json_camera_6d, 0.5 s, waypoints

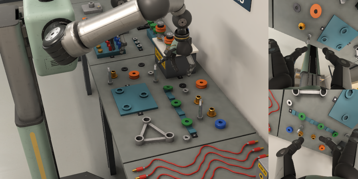R 200 -82 1602, 6 83 56, -71 -35 61, 43, tips 0 -37 145, 23 103 129, 0 24 146, -23 103 129. L -86 -200 1860, -6 88 48, 61 41 -67, 42, tips 0 36 145, 23 -100 131, 0 -24 147, -23 -100 131. Base. Camera 1067, -6 -83 -56
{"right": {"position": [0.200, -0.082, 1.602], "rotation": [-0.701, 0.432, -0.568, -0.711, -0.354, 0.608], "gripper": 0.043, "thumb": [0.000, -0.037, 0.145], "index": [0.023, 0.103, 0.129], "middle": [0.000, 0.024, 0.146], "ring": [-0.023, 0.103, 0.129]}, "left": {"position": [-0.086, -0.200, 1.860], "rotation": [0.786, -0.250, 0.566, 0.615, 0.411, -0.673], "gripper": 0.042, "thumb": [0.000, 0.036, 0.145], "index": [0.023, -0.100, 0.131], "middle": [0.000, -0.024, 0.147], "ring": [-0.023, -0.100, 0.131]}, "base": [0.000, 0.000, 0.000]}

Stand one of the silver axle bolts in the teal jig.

{"right": {"position": [0.249, -0.049, 1.589], "rotation": [-0.576, 0.486, -0.657, -0.815, -0.277, 0.510], "gripper": 0.030, "thumb": [0.000, -0.026, 0.145], "index": [0.023, 0.102, 0.130], "middle": [0.000, 0.022, 0.146], "ring": [-0.023, 0.102, 0.130]}, "left": {"position": [-0.113, -0.179, 1.867], "rotation": [0.781, -0.207, 0.589, 0.616, 0.407, -0.674], "gripper": 0.031, "thumb": [0.000, 0.026, 0.145], "index": [0.023, -0.102, 0.130], "middle": [0.000, -0.022, 0.146], "ring": [-0.023, -0.102, 0.130]}, "base": [0.000, 0.000, 0.000]}
